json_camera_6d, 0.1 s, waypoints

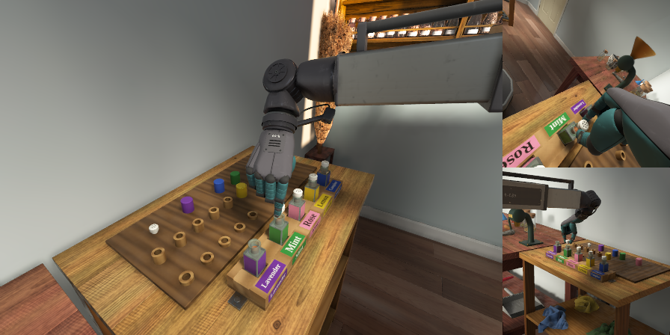R 52 72 428, 3 89 46, -28 44 -85, 0, tips 15 35 122, 16 63 122, 7 32 70, -8 28 64, -17 31 57. Camera 367, -2 -89 -46
{"arm": {"position": [0.052, 0.072, 0.428], "rotation": [0.960, 0.106, -0.259, -0.279, 0.444, -0.852], "gripper": 0.000, "thumb": [0.015, 0.035, 0.122], "index": [0.016, 0.063, 0.122], "middle": [0.007, 0.032, 0.070], "ring": [-0.008, 0.028, 0.064], "little": [-0.017, 0.031, 0.057]}}

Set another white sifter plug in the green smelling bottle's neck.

{"arm": {"position": [0.052, 0.075, 0.430], "rotation": [0.959, 0.106, -0.261, -0.281, 0.442, -0.852], "gripper": 0.000, "thumb": [0.017, 0.047, 0.117], "index": [0.018, 0.052, 0.119], "middle": [0.007, 0.032, 0.070], "ring": [-0.008, 0.028, 0.063], "little": [-0.016, 0.031, 0.058]}}
